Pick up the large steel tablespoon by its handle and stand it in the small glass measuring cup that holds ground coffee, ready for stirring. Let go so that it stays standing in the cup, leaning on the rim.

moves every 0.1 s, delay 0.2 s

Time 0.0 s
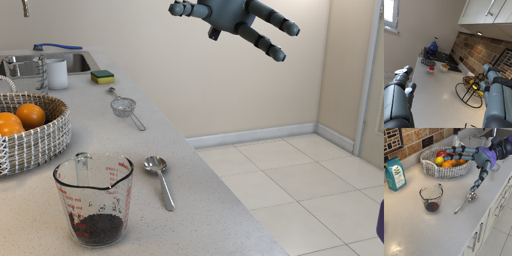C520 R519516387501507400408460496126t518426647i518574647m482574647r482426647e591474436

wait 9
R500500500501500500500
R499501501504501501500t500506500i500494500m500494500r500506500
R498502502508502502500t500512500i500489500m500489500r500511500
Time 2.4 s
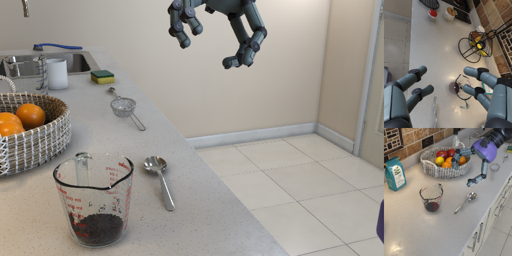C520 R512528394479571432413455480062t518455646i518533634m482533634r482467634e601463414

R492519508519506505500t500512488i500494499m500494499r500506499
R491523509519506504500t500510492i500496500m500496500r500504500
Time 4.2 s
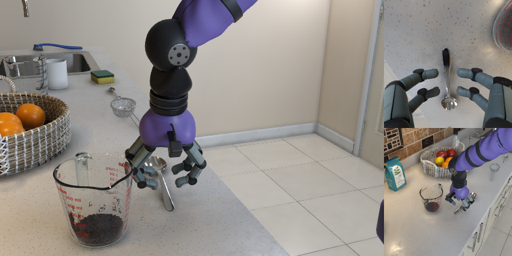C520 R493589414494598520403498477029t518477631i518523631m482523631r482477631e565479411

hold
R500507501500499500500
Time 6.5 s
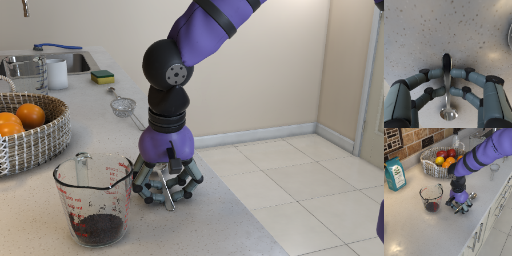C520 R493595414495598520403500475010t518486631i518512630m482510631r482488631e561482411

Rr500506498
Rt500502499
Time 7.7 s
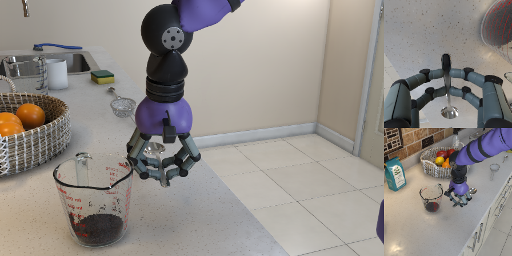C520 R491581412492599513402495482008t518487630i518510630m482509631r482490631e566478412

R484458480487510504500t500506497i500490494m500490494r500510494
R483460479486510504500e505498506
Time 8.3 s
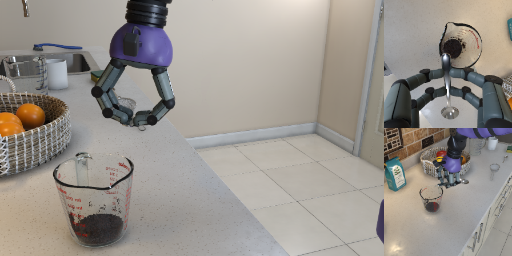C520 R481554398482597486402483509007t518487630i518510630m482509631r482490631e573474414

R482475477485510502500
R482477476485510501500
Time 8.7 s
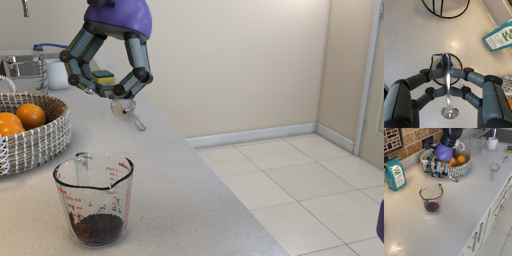C520 R472542387475591468405484528007t518487630i518510630m482509631r482490631e571475414

R483487480485509500500
R484491480485509500500
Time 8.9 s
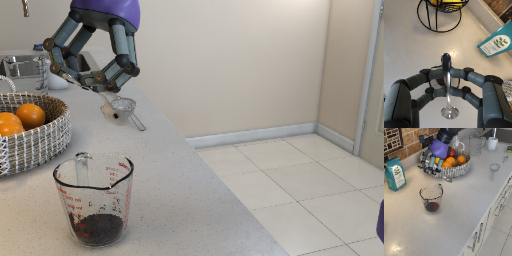C520 R469538383473588461407487534007t518487630i518510630m482509631r482490631e568477415

R487495483486508500500
R490498488488506500500
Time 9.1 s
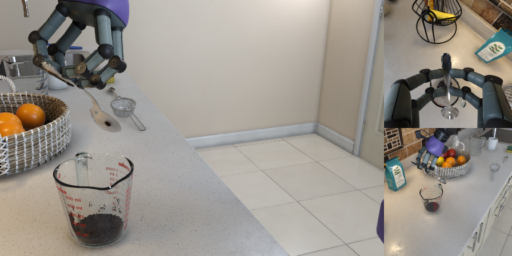C520 R465535378470583453410491542007t518487630i518510630m482509631r482490631e566479415

R493500492491504499500
R496501494494503499500i500489494m500490493r500511493
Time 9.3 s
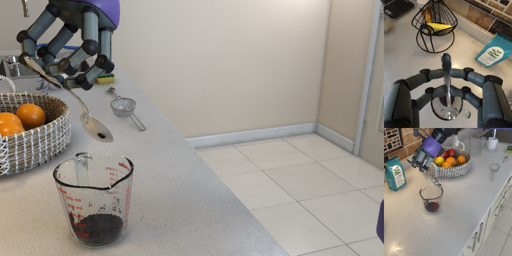C520 R462534373467577445413498549007t518487630i518510630m482509631r482490631e565480416

R498500496
hold
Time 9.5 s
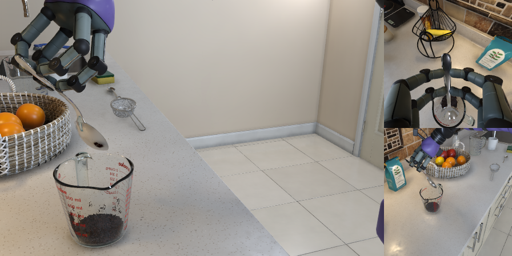C520 R460534371466574442414502552007t518487630i518510630m482509631r482490631e564481417

hold
hold
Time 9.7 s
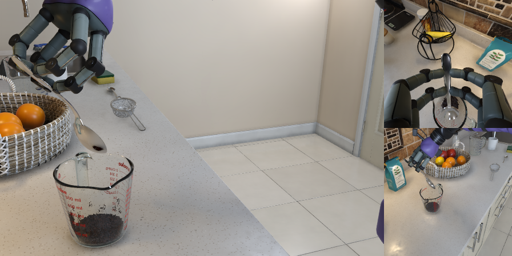C520 R460534371465573441415502553007t518487630i518510630m482509631r482490631e564481417

R501510500
R501522499500499499500
R501531498
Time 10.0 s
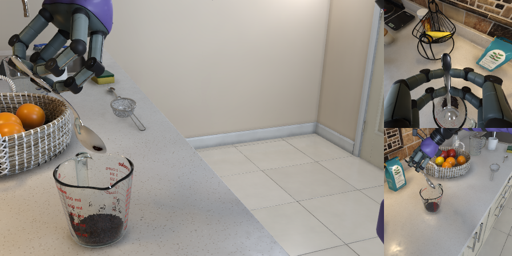C520 R460534371465573441415502552007t518487630i518510630m482509631r482490631e564481417

R501535498501499499500e492509507
R501536499501498499500
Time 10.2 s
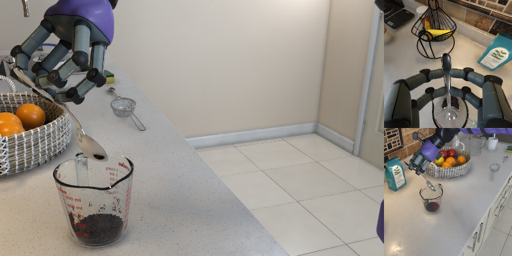C520 R460539370466573441415503552007t518487630i518510630m482509631r482490631e563482418

R500536500501498499500
R500531500501499498500
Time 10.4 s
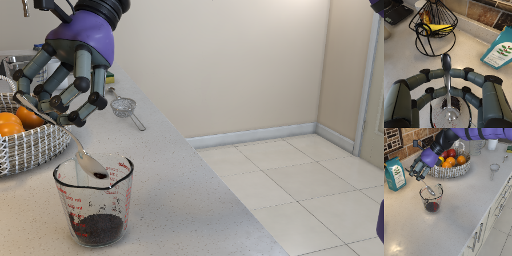C520 R460547370467574441414503551007t518487630i518510630m482509631r482490631e561484419

R500524500
R500517501
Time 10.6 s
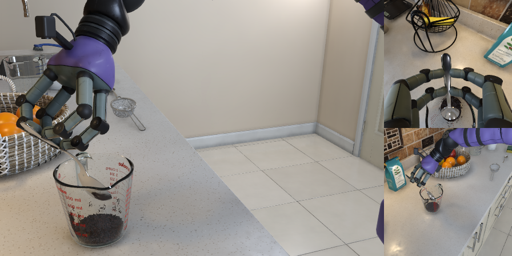C520 R460555370469574441413504550007t518487630i518510630m482509631r482490631e559487421

R501511500501500499500
R501507500
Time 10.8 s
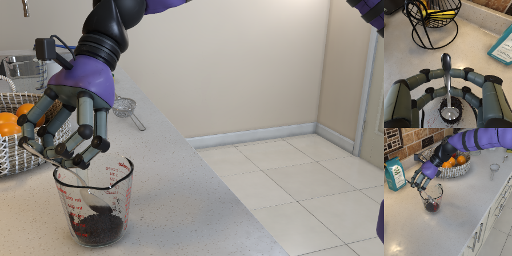C520 R460561370470575441413504549007t518487630i518510630m482509631r482490631e557489421

R500504500
hold
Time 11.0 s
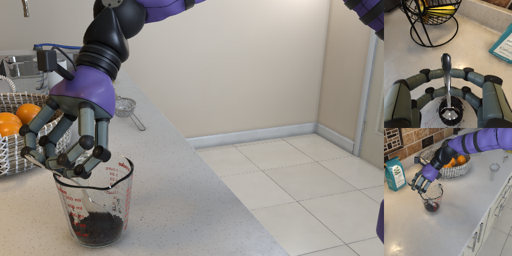C520 R460563370471575441413505550007t518487630i518510630m482509631r482490631e556490422

hold
hold
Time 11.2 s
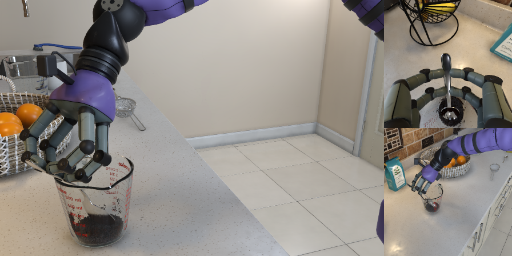C520 R460565370471576441413505550007t518487630i518510630m482509631r482490631e556490422

hold
hold
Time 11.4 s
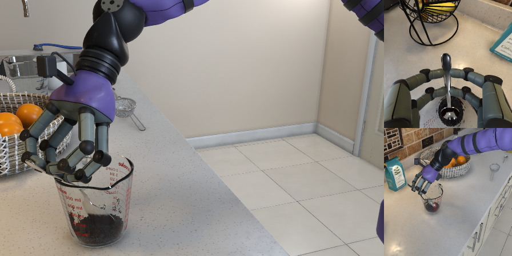C520 R460565370471576441413505550007t518487630i518510630m482509631r482490631e556490422

hold
hold
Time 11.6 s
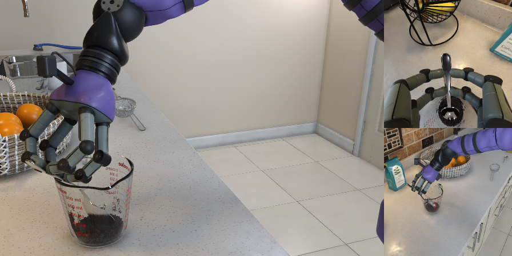C520 R460565370471576441413505550007t518487630i518510630m482509631r482490631e556490422

hold
hold
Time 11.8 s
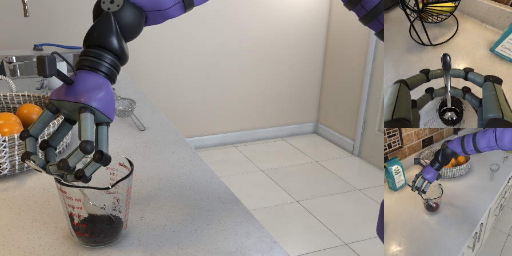C520 R460565370471576441413505550007t518487630i518510630m482509631r482490631e556490422

hold
hold
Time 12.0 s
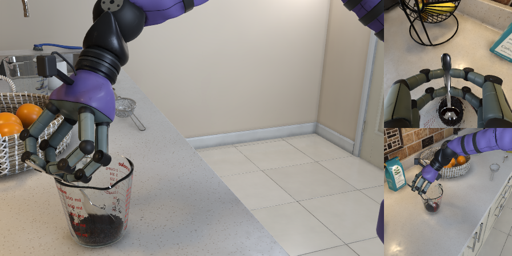C520 R460565370471576441413505550007t518487630i518510630m482509631r482490631e556490422

hold
hold
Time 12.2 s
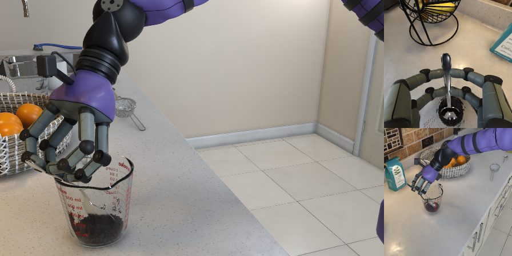C520 R460565370471576441413505550007t518487630i518510630m482509631r482490631e556490422

hold
hold
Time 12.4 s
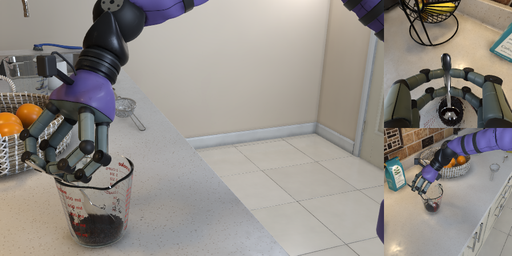C520 R460565370471576441413505550007t518487630i518510630m482509631r482490631e556490422

Rt500505498m500490494
Rt500502499i500495497m500495497r500505497
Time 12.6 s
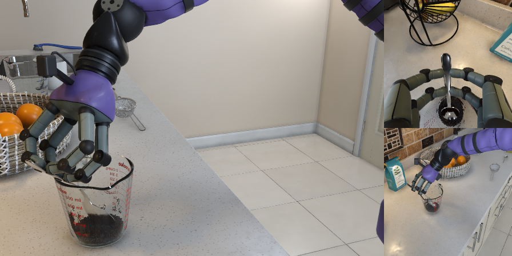C520 R460565370471576441413505550007t518487630i518510630m482509631r482490631e556490422

Rt500499500i500500501m500500501r500501500
Ri500501500m500501500r500499500
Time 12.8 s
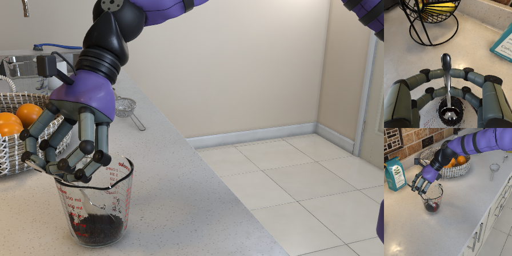C520 R460565370471576441413505550007t518487631i518510630m482509631r482490631e556490422

Rt500498500i500502500m500502500r500498500
Rt500497500i500503500m500503500r500497500
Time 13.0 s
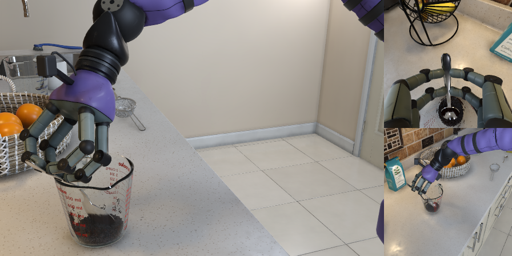C520 R460565370471576441413505550007t518487631i518510631m482509631r482490631e556490422

Rt500496500i500504500m500504500r500496500
Rt500494500i500508500m500509500r500491500
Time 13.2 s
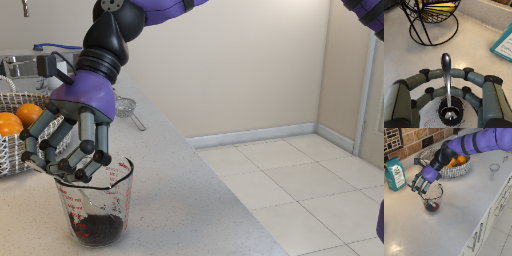C520 R460565370471576441413505550009t518486631i518511631m482510631r482489631e556490422

Rt500496500
hold
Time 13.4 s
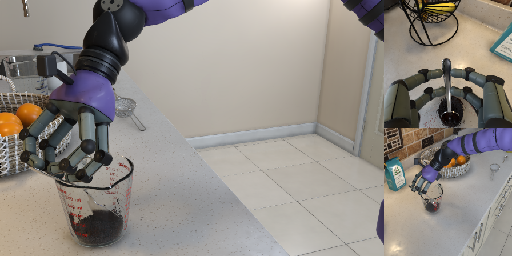C520 R460565370471576441413505550013t518484631i518513631m482512631r482487631e556490422

Rr500498500
hold
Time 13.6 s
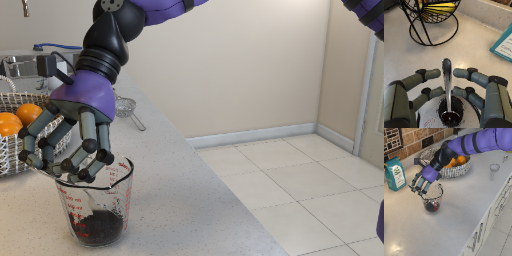C520 R460565370471576441413505550021t518480631i518517631m482517631r482482631e556490422

Rt500501500i500499500m500499500r500501500
R501498501t500496500i500505500m500505500r500495500
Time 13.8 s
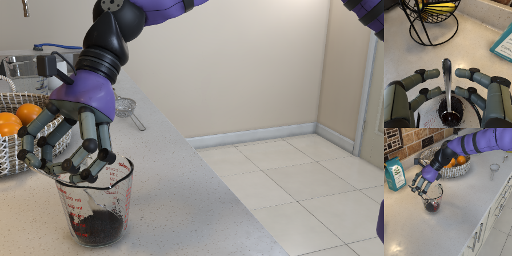C520 R460565370471576441413505550024t518480631i518519631m482519631r482480631e556490422

R502494504t500490500i500511500m500511500r500490500
R504487508t500486504i500516505m500516505r500484505
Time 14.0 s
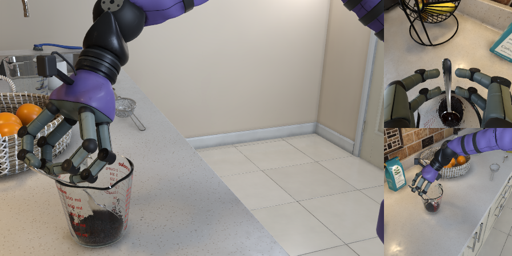C520 R460565370471576441413505550024t518480631i518520631m482520631r482480631e556490422

R507480513t500485509i500516509m500516509r500484509
R509474517500499500500t500491508r500489508
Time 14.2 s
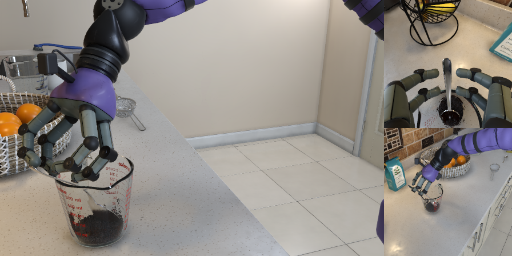C520 R460564370471576441413505550027t518478631i518521631m482521631r482478631e556489422

R510469520
R510468522t500499501
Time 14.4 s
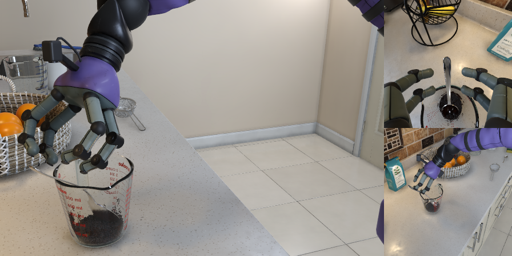C520 R461561372471576441413505550046t518469633i518531633m482531634r482469634e559487422

R511469521t500499500
R510473518t500500499
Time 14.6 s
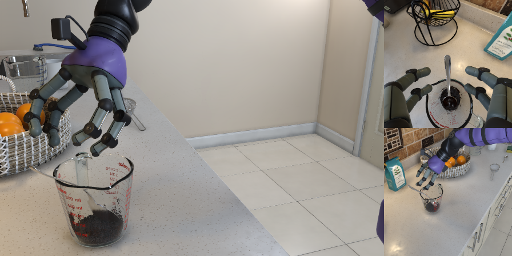C520 R464552378471576441413504549061t518462639i518539640m482539640r482461640e562484423

R507479514
R504487509t500499501
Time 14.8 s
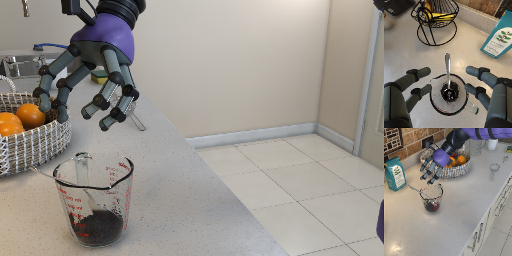C520 R466545383471576441413504549061t518462639i518539640m482539640r482461640e566482424

hold
R500499500
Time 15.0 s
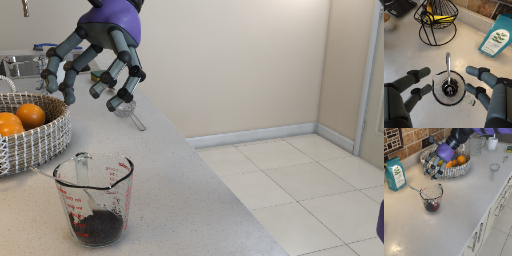C520 R468540386471576441413504549061t518462639i518539640m482539640r482461640e568480424

hold
hold
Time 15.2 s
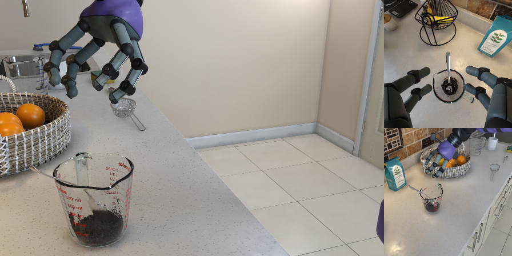C520 R469539387471576441413505549062t518461640i518539640m482539640r482461640e569480425

hold
hold
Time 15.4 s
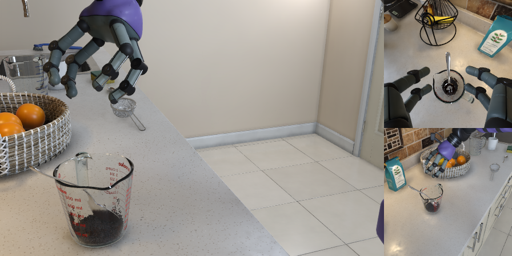C520 R468539387471576441413505549062t518461640i518539640m482539640r482461640e569480425

hold
hold
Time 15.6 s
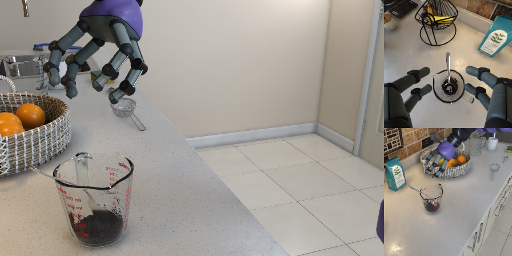C520 R468539387471576441413505549062t518461640i518539640m482539640r482461640e569480425

hold
hold
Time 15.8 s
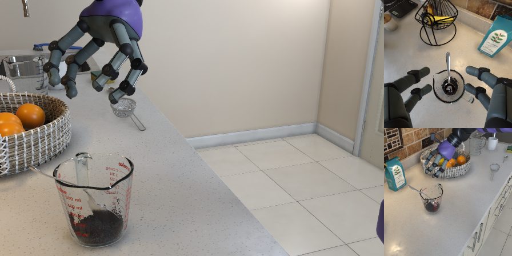C520 R468539387471576441413505549062t518461640i518539640m482539640r482461640e569480425

hold
hold
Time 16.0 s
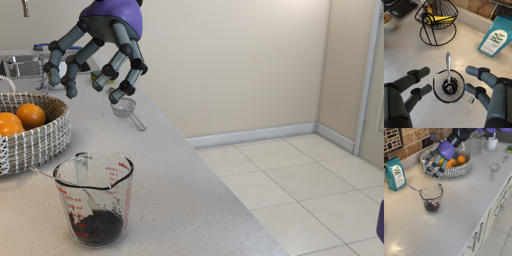C520 R468539387471576441413505549062t518461640i518539640m482539640r482461640e569480425

hold
hold
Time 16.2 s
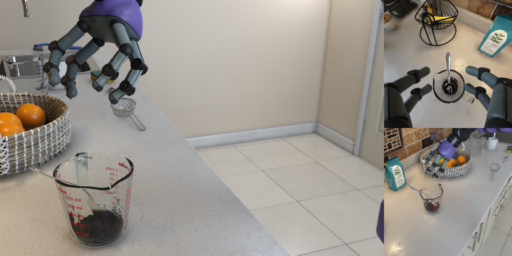C520 R468539387471576441413505549062t518461640i518539640m482539640r482461640e569480425

done
